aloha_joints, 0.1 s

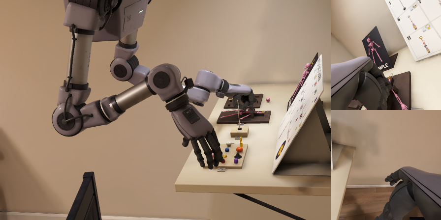R joints -20 10 136 0 -90 40, 327 -304 162, -8 23 -97, 84 -50 -19, 96, tips 15 -12 123, 26 105 124, 5 106 125, -16 106 122, -40 102 103. L joints -25 7 97 -50 -31 70, 378 368 39, 31 17 -94, -82 -46 -35, 0, tips 21 -44 80, 20 -47 125, 5 -44 75, -11 -40 66, -27 -38 59. Torso joints 690. Base. Camera 628 -1578 724, -28 91 -32, 96 26 -11
[-0.435, 0.124, 1.688, -0.868, -0.534, 1.220, 0.00, 0.021, -0.044, 0.080, 0.020, -0.047, 0.125, 0.005, -0.044, 0.075, -0.011, -0.040, 0.066, -0.027, -0.038, 0.059, -0.347, 0.172, 2.372, -0.001, -1.574, 0.700, 1.00, 0.015, -0.012, 0.123, 0.026, 0.105, 0.124, 0.005, 0.106, 0.125, -0.016, 0.106, 0.122, -0.040, 0.102, 0.103, 0.690, 0.000, 0.000, 0.000]

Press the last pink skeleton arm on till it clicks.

[-0.429, 0.122, 1.694, -0.837, -0.550, 1.185, 0.00, 0.021, -0.045, 0.080, 0.020, -0.047, 0.125, 0.005, -0.043, 0.074, -0.011, -0.040, 0.066, -0.027, -0.038, 0.059, -0.347, 0.175, 2.375, 0.000, -1.577, 0.702, 1.00, 0.015, -0.012, 0.123, 0.026, 0.105, 0.124, 0.005, 0.106, 0.125, -0.016, 0.106, 0.122, -0.040, 0.102, 0.103, 0.689, 0.000, 0.000, 0.000]
